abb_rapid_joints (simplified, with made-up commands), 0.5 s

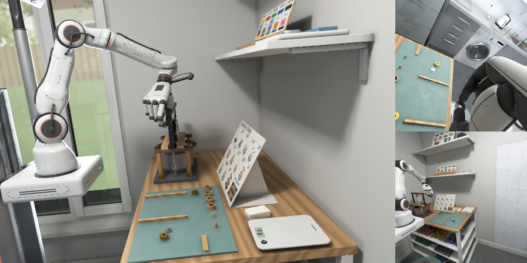R joints -27 14 101 -64 116 102, 490 97 312, -2 -2 -100, -32 -95 2, 6, tips 25 47 155, 26 84 157, 9 63 91, -14 60 82, -31 59 74. Torso joints 586. Base. Camera 589 -1141 554, 3 98 -21, 100 -5 -8
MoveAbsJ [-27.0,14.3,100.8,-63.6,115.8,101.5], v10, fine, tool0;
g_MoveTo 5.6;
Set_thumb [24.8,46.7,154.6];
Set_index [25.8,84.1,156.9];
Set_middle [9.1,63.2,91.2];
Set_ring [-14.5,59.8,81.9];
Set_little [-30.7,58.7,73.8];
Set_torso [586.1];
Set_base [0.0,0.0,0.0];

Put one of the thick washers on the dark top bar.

MoveAbsJ [-37.0,17.2,86.2,-72.2,130.1,88.8], v300, fine, tool0;
g_MoveTo 0.0;
Set_thumb [23.8,50.7,153.6];
Set_index [25.8,80.1,153.9];
Set_middle [9.1,62.9,92.0];
Set_ring [-14.6,60.4,81.4];
Set_little [-30.2,58.6,73.6];
Set_base [-0.1,0.1,0.0];
